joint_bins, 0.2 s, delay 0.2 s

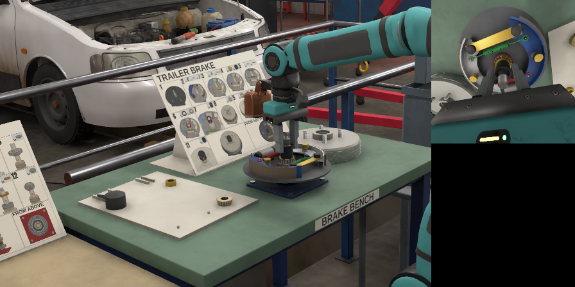R joints 16 -17 121 0 76 6, 459 -112 905, 0 0 -100, 36 93 0, 38. Camera -313 1446 1466, 51 -81 -30, -85 -52 -5

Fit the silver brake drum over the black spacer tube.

128 127 122 128 135 128 88
